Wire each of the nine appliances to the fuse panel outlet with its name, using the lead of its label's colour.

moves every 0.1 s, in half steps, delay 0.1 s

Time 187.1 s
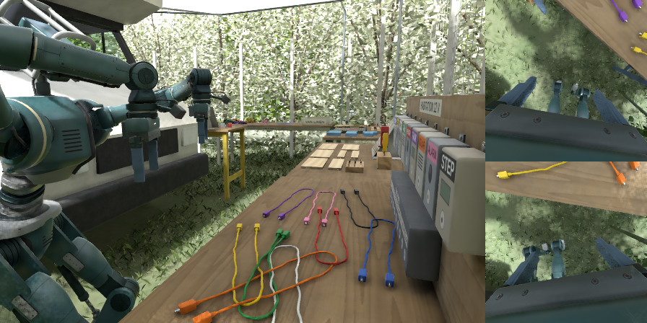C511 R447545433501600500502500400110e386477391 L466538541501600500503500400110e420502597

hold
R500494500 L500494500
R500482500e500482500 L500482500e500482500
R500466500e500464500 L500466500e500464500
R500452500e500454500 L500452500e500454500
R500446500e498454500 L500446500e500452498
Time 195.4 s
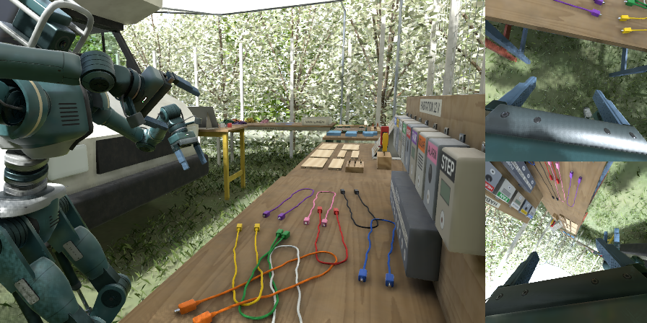C511 R467507449561530573429563533110e369483373 L458562548543588481460500408110e393545613

R546466442603560532500
R541484432605558536500
R535506427608556538500
R527530429608552540500
R519552435606550542500
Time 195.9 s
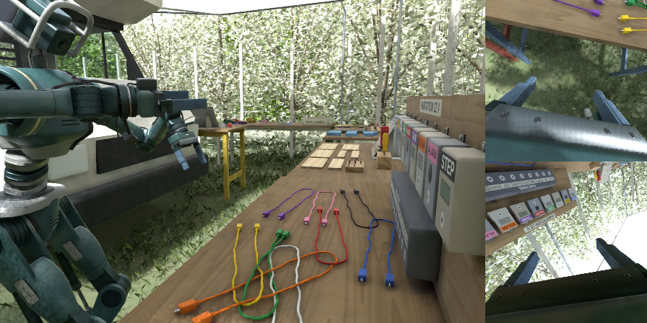C511 R478505431593497536466462586110e364507370 L458562548543588481460500408110e393545613

R510572448604548542500e504582510
R501588462602546544500e513574516
R495594466602546546500e515570519
R495594462604548546500e515562519
R492588458602552542500e517550519
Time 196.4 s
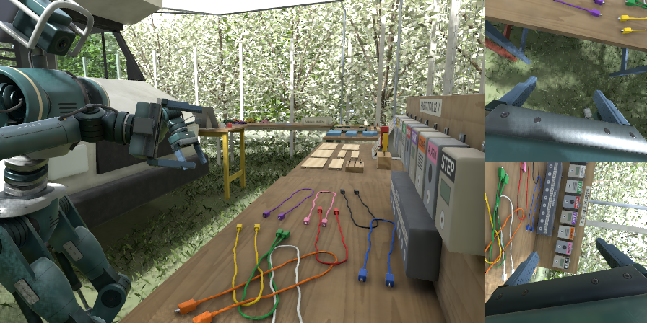C511 R479525421598519502518405524110e366524373 L458562548543588481460500408110e393545613

R488580460594554538500e517538517
R483574471587552537500e515532515
R477568483579550535500e515530515
R474564493571548533500e517528515
R470556503563544532500e517524515
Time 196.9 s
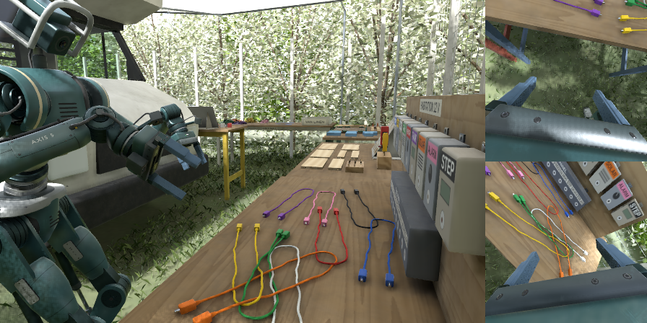C511 R474546413581558489538434435110e370535378 L458562548543588481460500408110e393545613

R468550509555540532500e515522515
R470542513547536530500e515518513
R471534517541532526500e512516512
R473528517535528525500e512516512
R477522517527522521500e510512510
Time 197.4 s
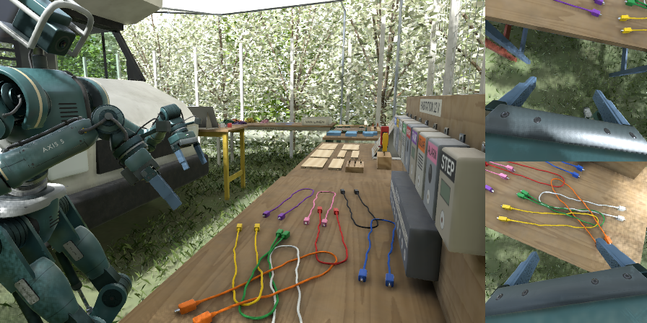C511 R466558417558581497521482404110e374541382 L458562548543588481460500408110e393545613

R481516515521518517500
R484512511517514513500
R488508506510510510500
R494504504504504506500
hold
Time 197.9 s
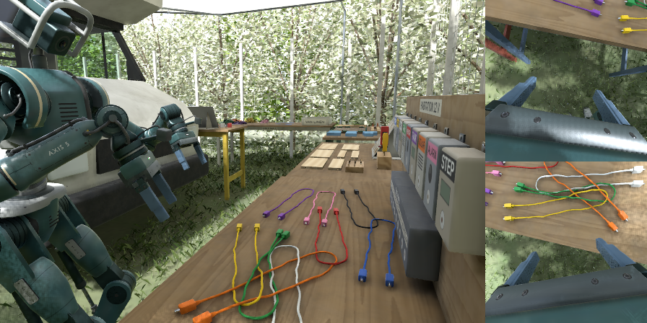C511 R461562420547588503508500400110e376544384 L458562548543588481460500408110e393545613

hold
R500500500500500500500
B502501499
B507504497
B513508494
B520512491
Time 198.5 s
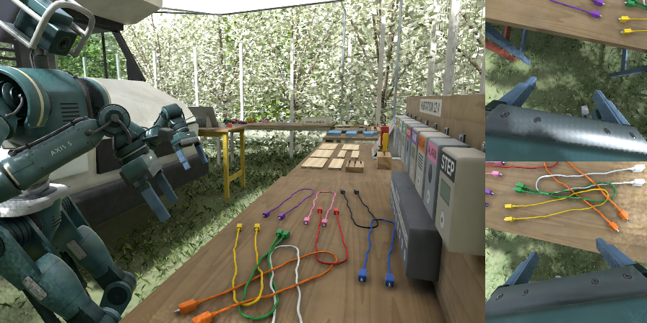C511 R463561420547588503507500400110e377544385 L460562549543588481459500409110e395545614

B527516488
B534520486
R500502500 B539523484
B544526481
B548528479
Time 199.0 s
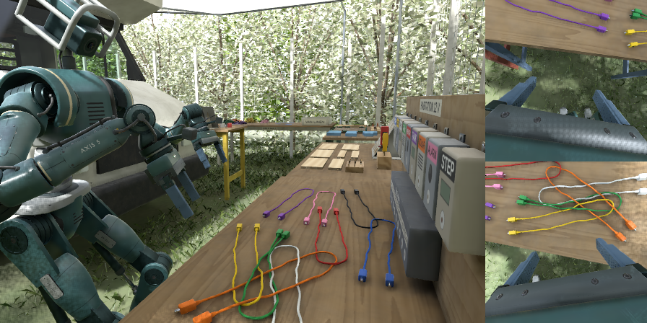C511 R475562425547588501502500400110e387544393 L479562553542588479455500411110e416545621

B552530478
B556532476
B559534475
B560535474
B561535474
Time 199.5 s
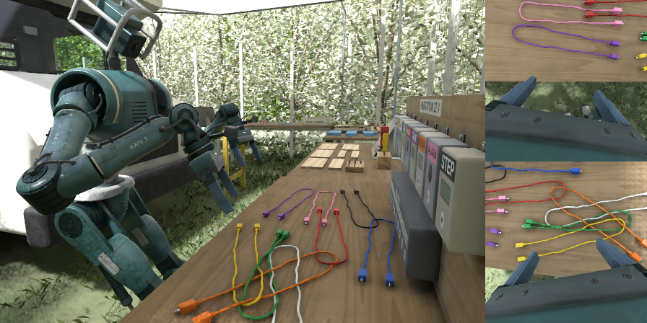C511 R500562431547588496492500400110e410544410 L517562559540588475446500416110e464545633

B561535474
B561535474
B559534474
B557533475
B555532476
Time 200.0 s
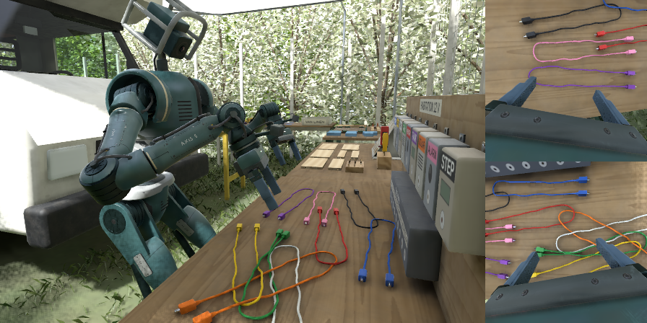C511 R523562435546588492483500401110e429544420 L551562560537588471439500421110e500545639

B551530478
B547527480
B542524482
R500500500 B536521485
B530518487
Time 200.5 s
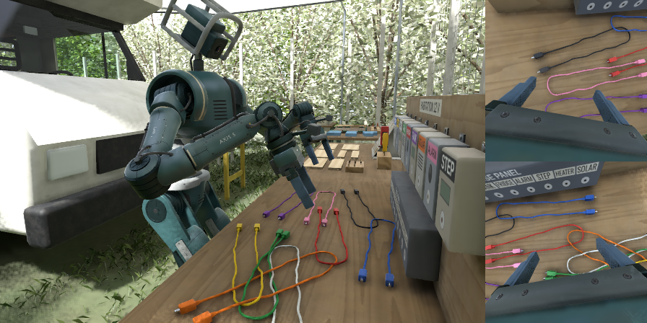C511 R543562436545588488476500403110e449544429 L580562559535588468433500426110e537545641

B524515489
B518511492
B511507495
hold
hold
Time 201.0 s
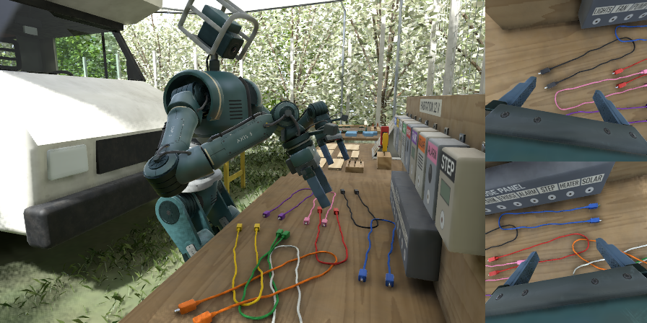C511 R551562437545588487473500404110e458544433 L592562558534588467430500428110e555545642

hold
hold
hold
hold
hold
R507502516500490500460 L497494518502496502460
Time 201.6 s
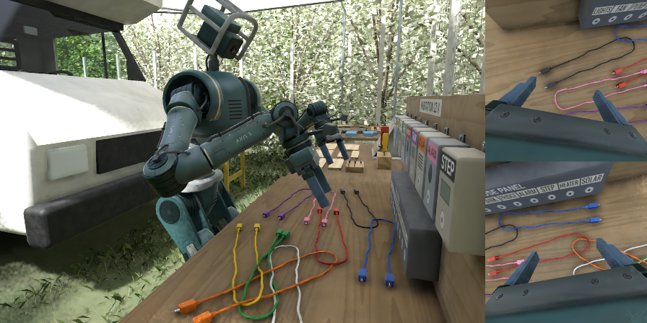C511 R550562437545588487473500404110e458544433 L592562558534588467430500428110e554545642

R515506535500478500460 L494486542504492504460
R522508555500466498460 L489478568506486506460
R529510571500456498460 L485470587508482510460
R531512577500452500460 L484466595508482512460
R531514579500450500460 L484466599508480512460
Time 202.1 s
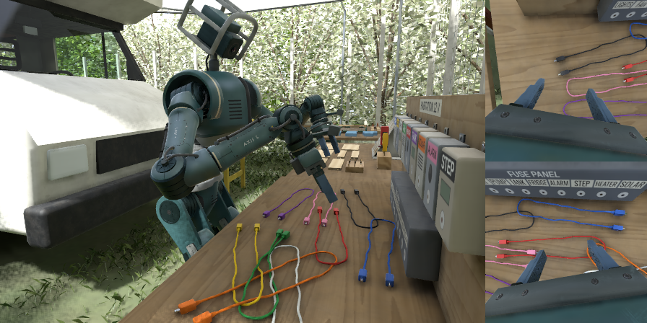C511 R556564450547588500501500400075e462546434 L589556574532591476439500421076e552540650

R531512579500450498460 L484468599508480512460
R529512577500452498467 L484468597506480512466
R529512579502452498500 L482466599506480512500
R529512577502452500500 L482468597506480512500
R525510565500458500500 L485474579506484510500
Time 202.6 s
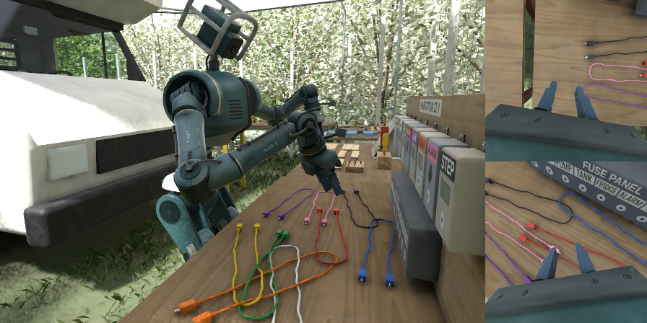C511 R564567472543587522546500411030e473550438 L584547601526596487455500411031e540524669

R518508553500466498500 L490480558504488508500
R516508547500470498500 L492482546502492508500e447364530
R520510557502464500500 L492484540502492506500e451380516
R525514569502456500500 L495486536502490504500e458420508
R527516575500452500500 L497494522e478460501
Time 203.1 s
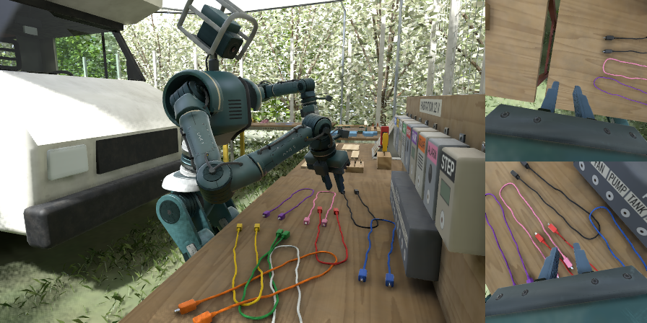C511 R570570488533587537575500433029e485551443 L581541616520598492465500406028e525494680

R527520573500452498500 L498498508e492488500
R523528565502454498500 L500500502e500502500
R516536553502458500500
R509532534500468500500
R503528514500478500500
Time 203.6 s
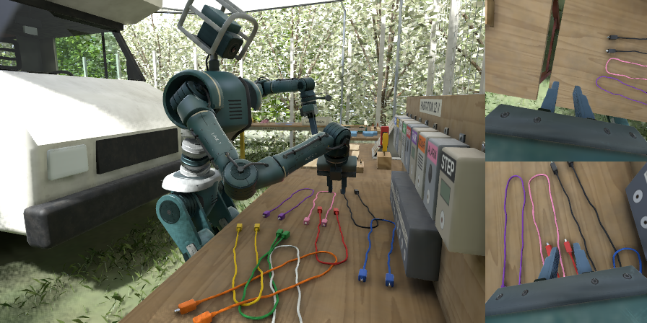C511 R575577506514587548596500471029e500552452 L581541618519598493466500406028e523489680

R500516502
R500506500
R500502500500500498500
hold
R500500500500500500500
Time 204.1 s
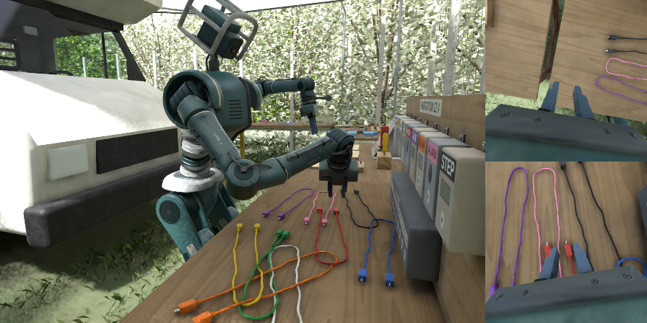C511 R575580507512587549597500477029e501553454 L581541618520598493466500406028e523489680

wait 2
R502536498500496500500
R504568498500492500500
R504570500500494500500
R502550500
R500528500
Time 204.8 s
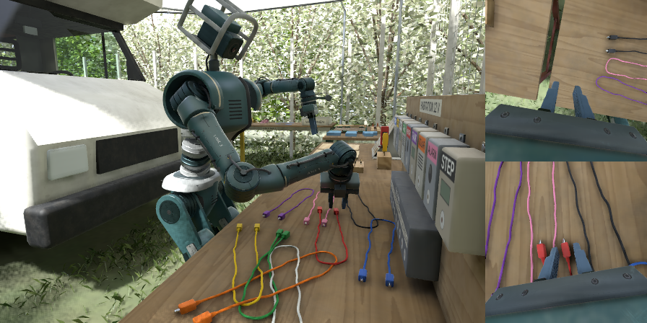C511 R576591506509586549598500481029e500555456 L581541618519598493466500406028e523489680

hold
hold
R500502500500500500471
hold
hold
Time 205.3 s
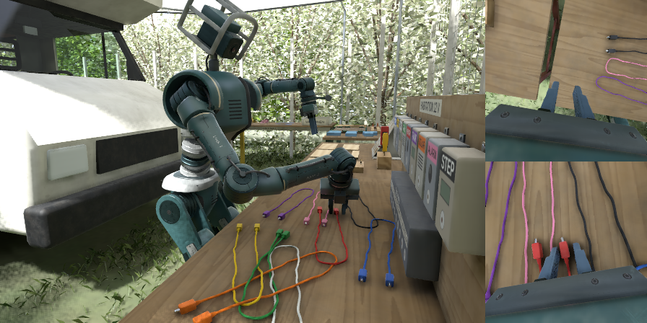C511 R576594506509586549598500482024e500556456 L581541618520598493466500406028e523489680

hold
hold
hold
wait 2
R500480500500504500500
R502454498500510500500
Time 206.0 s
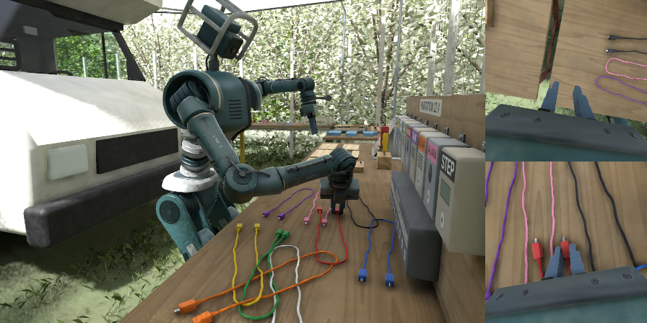C511 R576594506509586549598500481014e499556456 L581541618520598493466500406028e523489680

R502428488500526500500
R499416474500544500500
R496420452502552500500
R493434432502552500500
R489456416502552502500
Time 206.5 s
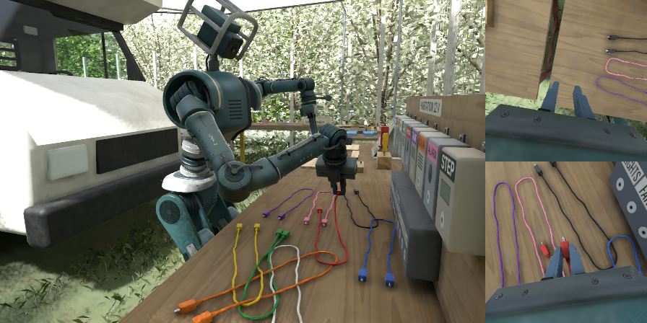C511 R576575498526586543586499449014e496553451 L581541618520598493466500406028e523489680

R486474406500552500500
R486484400500552500500e445496472
R484490401502552500500
R484492401500552500500
R484490399500550500500
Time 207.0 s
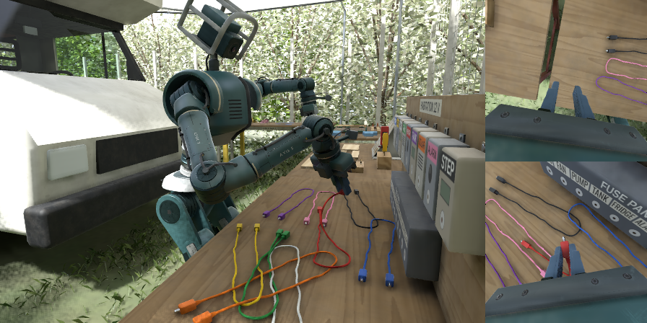C511 R572569472544586527551500414014e482551442 L581541618520598493466500406028e523489680

R484490399500550500500
R484492399500552500500
R486496398500552498500
R490504398500552498500
R500520402500552500500
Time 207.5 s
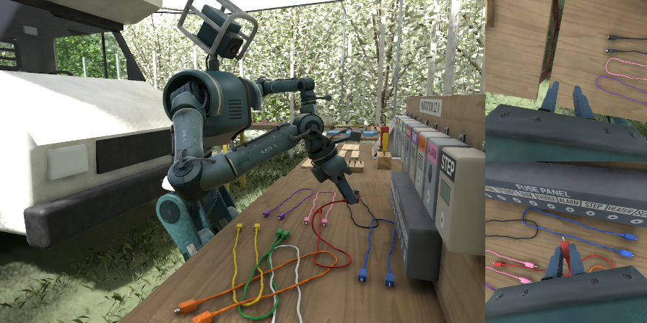C511 R568567445552585503505501400014e471548436 L581541618520598493466500406028e523489680

R512536409498550500500
R527552429498542500500
R534560451500534500500
R531552473500518500500
R524536487
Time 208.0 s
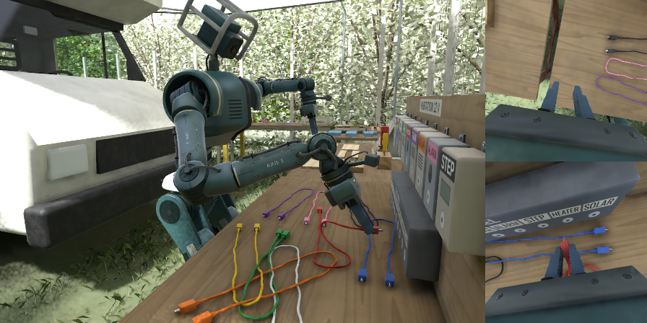C511 R574579425549586483466501406014e473551439 L581541618520598493466500406028e523489680

R512518496
R504506500
hold
hold
hold
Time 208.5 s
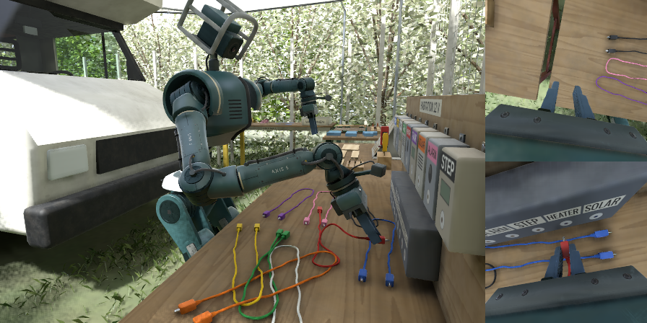C511 R576583424549585483466500406014e476552440 L581541618520598493466500406028e523489680

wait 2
R506496494500500498500
R510494488
R511494484498500498500
R513496483
R515500485500500498500
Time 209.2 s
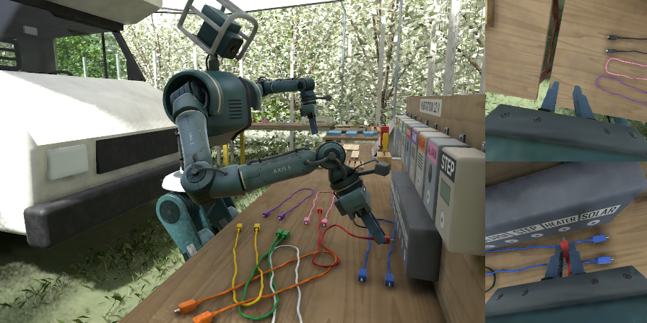C511 R578581421550585482466500406014e478551440 L581541618520598493466500406028e523489680

R516502489
R516504493
R516504495
R514504493
R514504493
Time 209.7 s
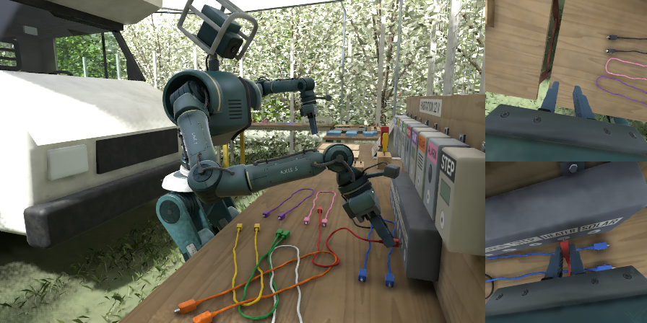C511 R582582419550585482466500406014e481551441 L580541618520598493466500406028e523489680

R512504494
R510504496
hold
hold
R512504496498500494500
R518504493496500490500
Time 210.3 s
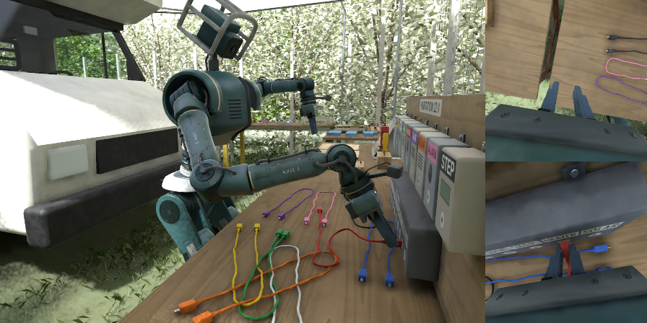C511 R583582419550585482466500406014e483551441 L580541618520598493466500406028e523489680

R522504491496500488500
R524504489496500488500
R524504489498500492500
R524502489498500498500
R524502489500500504500
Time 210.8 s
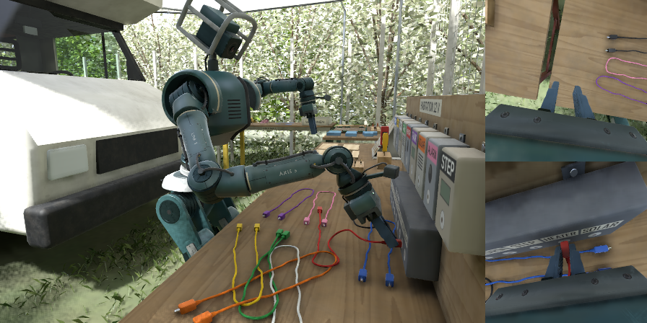C511 R583582419553583481466500406014e482551442 L580541618520598493466500406028e523489680

R524502489502500506500
hold
hold
hold
R510502496
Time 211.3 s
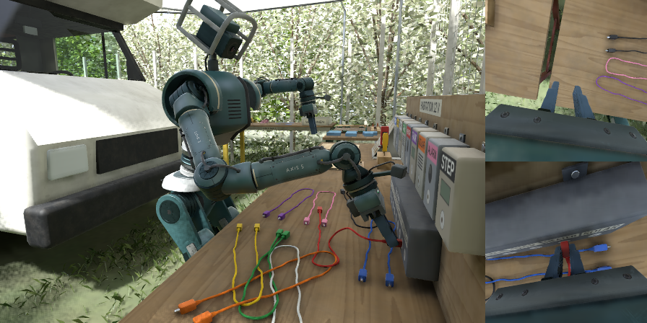C511 R583582419547587483466500406014e485550441 L580541618520598493466500406028e523489680

R498502500
R496500502
hold
hold
R500500502500500502514
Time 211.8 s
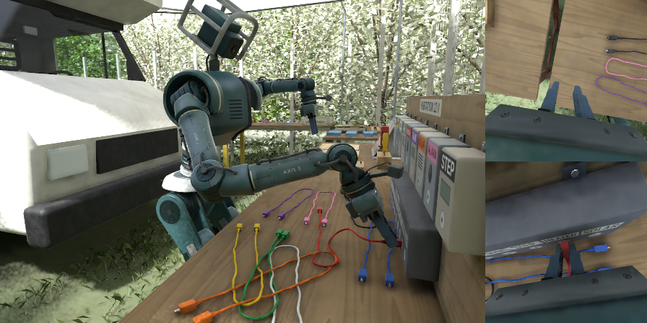C511 R583582419549585482466500406014e483551441 L581541618519598493466500406028e523489680

R500500500
hold
hold
hold
hold
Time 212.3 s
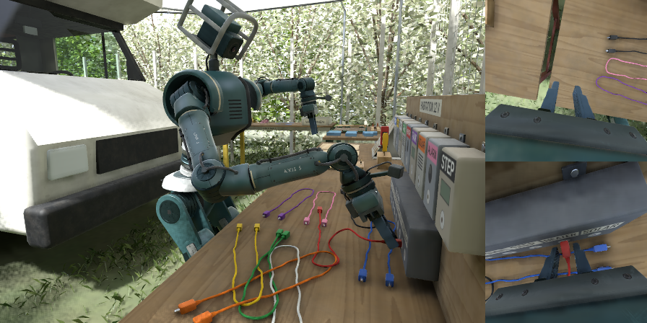C511 R583582419549585482466500406028e483550441 L581541618520598493466500406028e523489680

hold
R484482507
R466462513500498500500
R451440520500488500500
R443428530500476500500
R456434556500468500500
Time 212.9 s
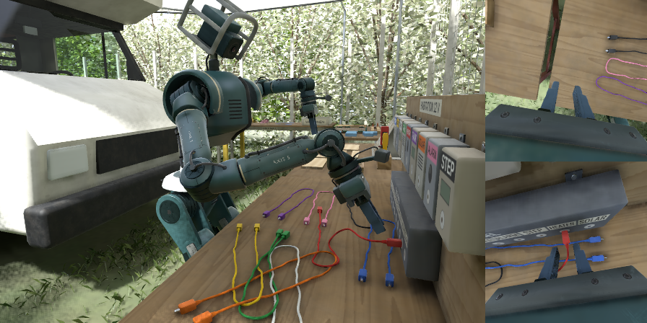C511 R575572422550585485472499404028e477549438 L581541618519598493466500406028e523489680

R479454583502464502500
R502478600502464502500
R516494609500464500500
R524504613500464500500
R528508613500464500500
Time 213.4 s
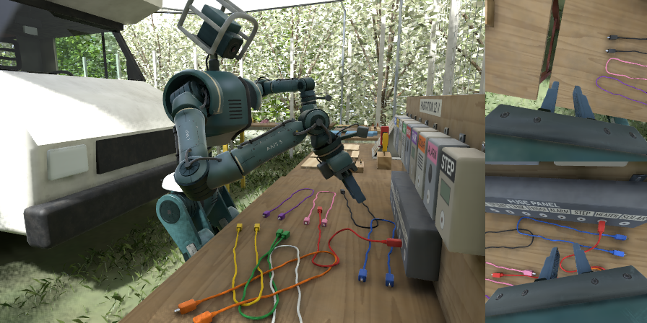C511 R572564446552585502504499400028e475547436 L581541618520598493466500406028e523489680

R526510613500464502500
R524508611500464502500
R526508609502464500500
R526510609502464500500
R524510609500466500500
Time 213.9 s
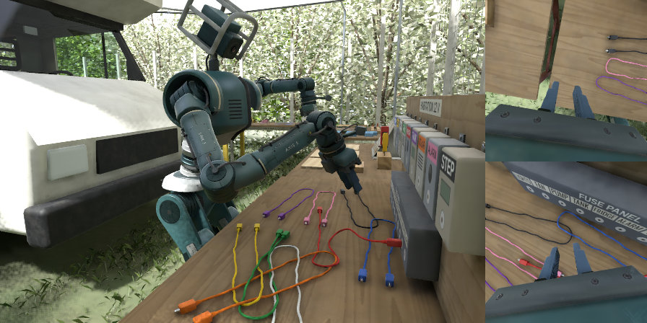C511 R579567477548586519537500407028e487551444 L581541618520598493466500406028e523489680

R524508611500466500500
R524508609500464500500
R524508609500464500500
R524508607500466500500
R524508609500466500500
